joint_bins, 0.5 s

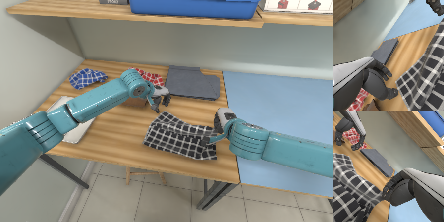R joints 67 40 -85 123 11 -84 85, 502 -127 875, 25 0 -97, 97 0 25, 0, tips 16 41 122, 22 56 125, 4 55 124. L joints 61 28 -60 86 44 -60 20, 598 101 846, 4 -1 -100, -86 51 -4, 36, tips 15 -21 125, 21 -72 126, 4 -72 125. Torso joints 280. Base. Head 9 49. Camera 156 12 1332, 65 10 -75, 15 -99 0

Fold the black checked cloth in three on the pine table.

128 128 128 128 128 128 128 0 128 128 128 128 128 128 128 128 128 123 122 126 110 130 142 116 96 128 128 128 128 128 128 128 128 128 128 128 128 128 128 128
